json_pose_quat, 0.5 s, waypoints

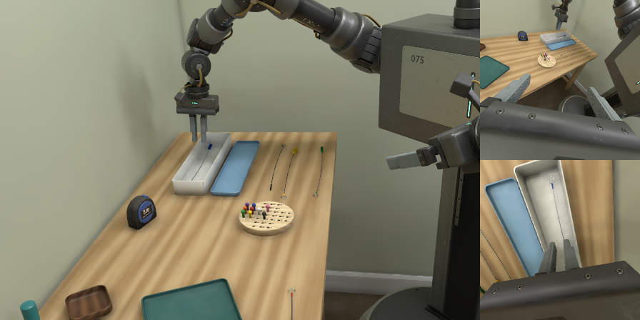R 477 -524 103, 10 2 -99, 67 -74 5, 15. L 456 200 290, -6 -88 -47, -100 5 4, 110. Camera 1101 671 650, -48 -77 -42, -82 56 -8
{"right": {"position": [0.477, -0.524, 0.103], "rotation": [0.008, 0.931, 0.362, 0.051], "gripper": 0.015}, "left": {"position": [0.456, 0.200, 0.290], "rotation": [0.385, 0.598, -0.613, 0.344], "gripper": 0.110}}

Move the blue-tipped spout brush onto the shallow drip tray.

{"right": {"position": [0.478, -0.534, 0.030], "rotation": [-0.001, 0.926, 0.377, -0.001]}}
